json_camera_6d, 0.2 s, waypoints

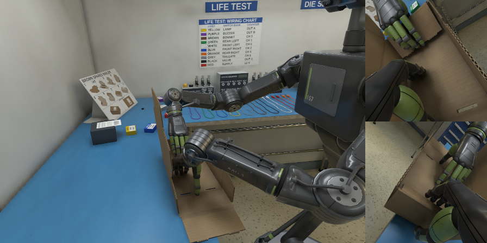R 1 114 871, 5 93 36, 21 34 -92, 63, tips 16 19 124, 21 99 126, 4 96 125, -13 94 121, -27 92 108. L 25 198 705, 1 92 39, 34 36 -87, 96, tips 15 9 123, 21 -106 124, 4 -102 125, -13 -106 122, -28 -104 102. Base. Camera 1365, -4 -93 -38
{"right": {"position": [0.001, 0.114, 0.871], "rotation": [0.977, -0.117, 0.178, 0.207, 0.342, -0.917], "gripper": 0.063, "thumb": [0.016, 0.019, 0.124], "index": [0.021, 0.099, 0.126], "middle": [0.004, 0.096, 0.125], "ring": [-0.013, 0.094, 0.121], "little": [-0.027, 0.092, 0.108]}, "left": {"position": [0.025, 0.198, 0.705], "rotation": [0.940, -0.145, 0.310, 0.342, 0.361, -0.868], "gripper": 0.096, "thumb": [0.015, 0.009, 0.123], "index": [0.021, -0.106, 0.124], "middle": [0.004, -0.102, 0.125], "ring": [-0.013, -0.106, 0.122], "little": [-0.028, -0.104, 0.102]}, "base": [0.000, 0.000, 0.000]}

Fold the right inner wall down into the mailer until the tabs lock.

{"right": {"position": [0.000, 0.116, 0.874], "rotation": [0.977, -0.117, 0.176, 0.206, 0.345, -0.916], "gripper": 0.058, "thumb": [0.016, 0.021, 0.124], "index": [0.021, 0.097, 0.126], "middle": [0.004, 0.092, 0.125], "ring": [-0.013, 0.092, 0.121], "little": [-0.028, 0.093, 0.107]}, "left": {"position": [0.030, 0.212, 0.706], "rotation": [0.940, -0.158, 0.301, 0.337, 0.323, -0.884], "gripper": 0.081, "thumb": [0.014, 0.007, 0.124], "index": [0.021, -0.106, 0.124], "middle": [0.006, -0.091, 0.128], "ring": [-0.013, -0.106, 0.122], "little": [-0.028, -0.104, 0.102]}, "base": [0.000, 0.000, 0.000]}
